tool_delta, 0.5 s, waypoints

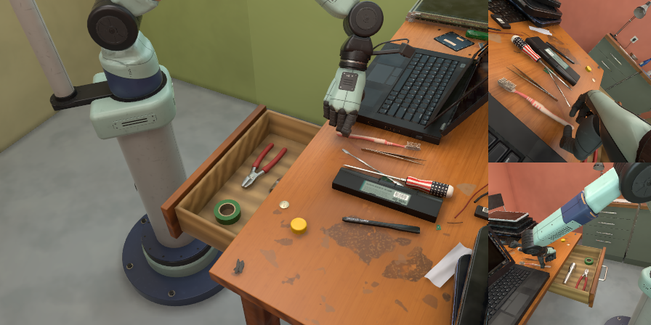R 173 667 767, -1 100 1, -41 0 -91, 8, tips 18 30 106, 18 63 108, 6 43 74, -10 40 66, -21 39 59. Camera 1447, -7 70 71, 100 10 0

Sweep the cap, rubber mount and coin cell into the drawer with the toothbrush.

R500501528500500496501t500500500i500500500m500500500r500500499l500500500
